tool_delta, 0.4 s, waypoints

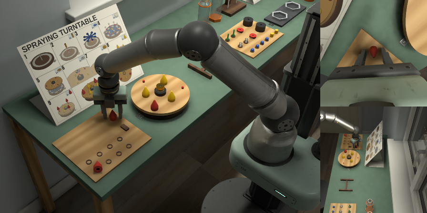R -163 952 945, 0 100 0, 100 0 3, 44. Camera 978, 0 69 72, 100 -1 0

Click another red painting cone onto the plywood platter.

R501500500500500500460
